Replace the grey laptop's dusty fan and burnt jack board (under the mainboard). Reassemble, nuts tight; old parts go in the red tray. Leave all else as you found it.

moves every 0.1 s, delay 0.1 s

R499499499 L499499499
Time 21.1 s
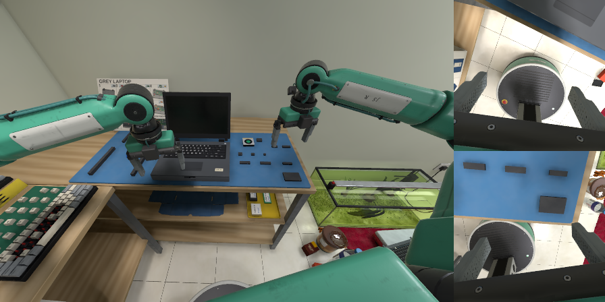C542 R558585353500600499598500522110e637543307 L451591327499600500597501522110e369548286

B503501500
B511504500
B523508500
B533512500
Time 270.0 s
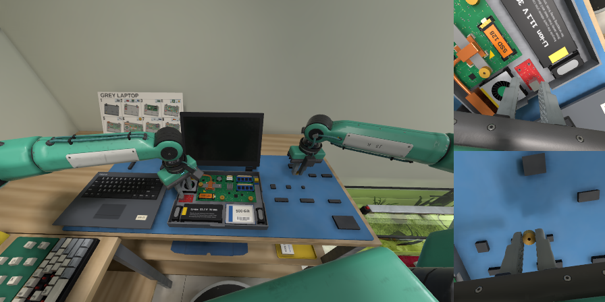C542 R572621348500600500600500501017e648555293 L461618327501600501436501423026e376553294

R453499493500483500500 L462497499499451501500
R448499493500481501500 L462496499500451500500
R446499493500480501500e466493540 L462496498500451500500e477497473
R446499492500480500500e461492540 L462496498499451500500e479495474
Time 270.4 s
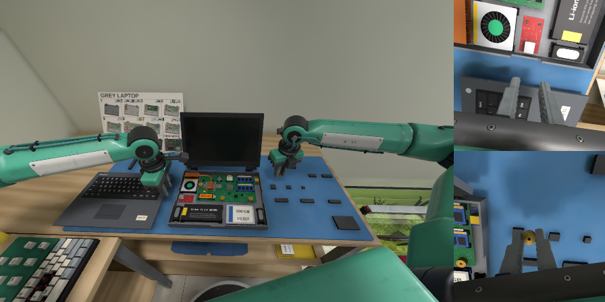C542 R552621346500600500596500527017e638554307 L445617327501600501505501400026e365553283

R446498492501480500500e458494538 L462496499499451500500e480498474
R446499492500480501500e456496536 L463496499499451501500e482500474
R446499492500480501500 L463496499499451501500e483500475
R446499493500480500500 L463496499499452500500e485500475
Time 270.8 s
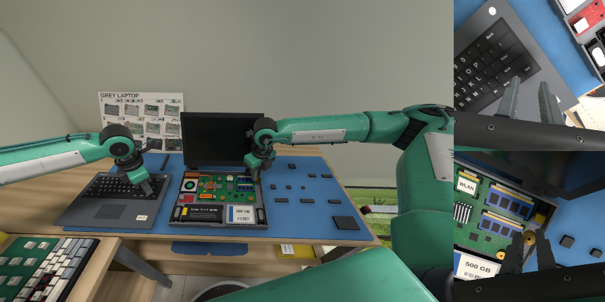C542 R528621343500600500583500555017e621551324 L428615326500600500572500430026e356552271

R446499493500480500500 L464496499500453500500e487499476
R447501493500480501500 L470497499500460501500
R450502493501482501500 L478497499500471501500
R461509494501489501500 L489498499500484500500
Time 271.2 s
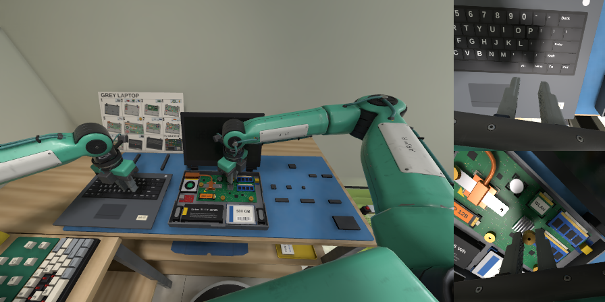C542 R505622340500600500563500578017e599550336 L414614326500600500599500488026e350552260

R473513496500495501500 L497499499
R487509498
hold
hold
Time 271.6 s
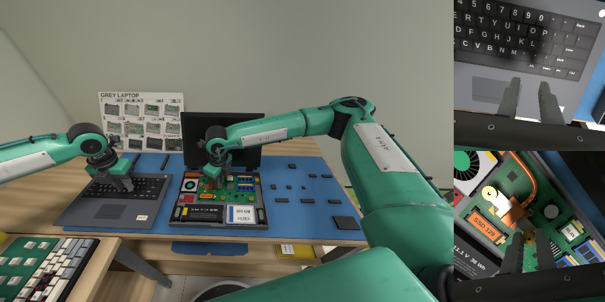C542 R495626339500600500557500582017e586553341 L412614326500600500600500497026e349552258

hold
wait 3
R502500500 L502499499
hold
hold
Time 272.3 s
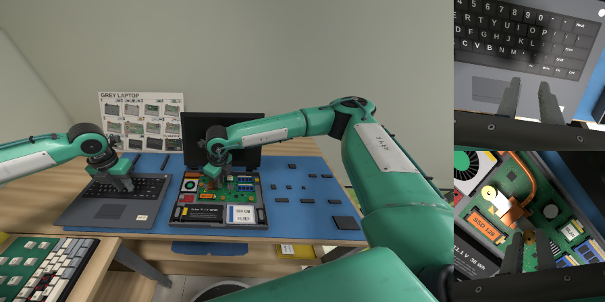C542 R495626339500600500557500582017e586553341 L412614326500600500600500497026e349552258

R501499499
hold
R502501499
R503505499501500499500
R502507499
R501507499
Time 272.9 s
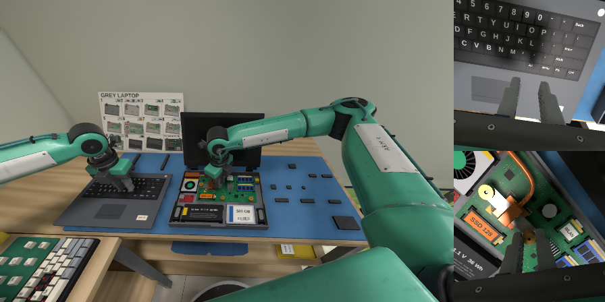C542 R496627339500600500557500582017e586553341 L412614326500600500600500497026e349552258

R501505500500514500500
R501503499500537501500e500501500
R501501499500553501500
R501501499500559500500
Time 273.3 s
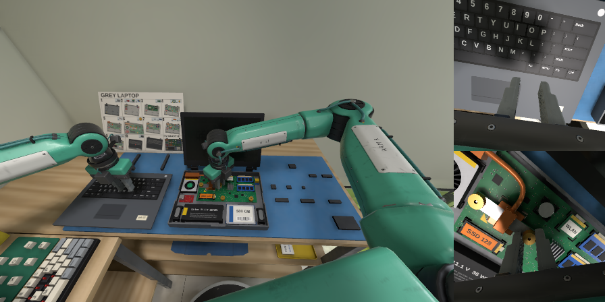C542 R496629339500600501576499565017e586554341 L412614326500600500600500497026e349552258

R501501499500560500500
R500501499500559501500e499501500
R501501499500559501500 Le502498503
R501501499500559501500
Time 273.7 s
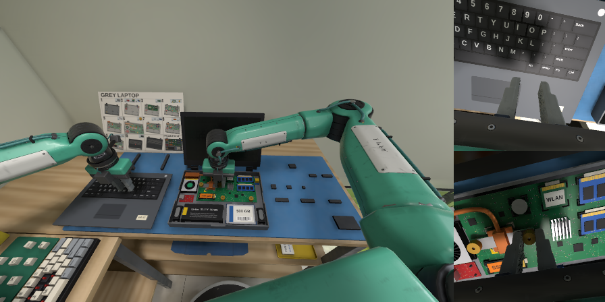C542 R495628339501600500598500482017e586554341 L412613326500600500600500497026e349552258

R501500499500560500500 L501498500
R501500500500560500500
R501500500500559501500
R501500500500559501500
